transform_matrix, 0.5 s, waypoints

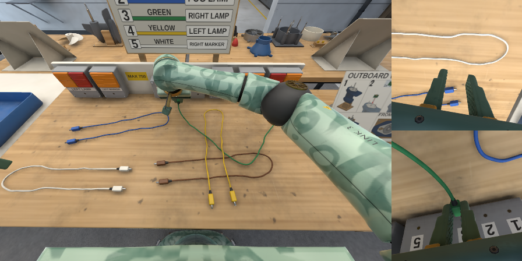R 636 72 46, 50 0 -87, 0 100 0, 13. L 323 470 126, 15 -3 -99, 20 98 0, 29. Base. Head 0 53. Camera 191 0 428, 60 0 -80, 0 -100 0
right matrix: -0.865 0.002 0.502 0.636 0.000 1.000 -0.004 0.072 -0.502 -0.004 -0.865 0.046; gripper: 0.013
left matrix: -0.970 0.195 0.147 0.323 0.194 0.981 -0.026 0.470 -0.149 0.003 -0.989 0.126; gripper: 0.029
base: 0.000 0.000 0.000
head: -0.001 0.931

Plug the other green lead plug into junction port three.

right matrix: -0.861 0.018 0.508 0.655 0.014 1.000 -0.012 0.074 -0.509 -0.004 -0.861 0.044; gripper: 0.000
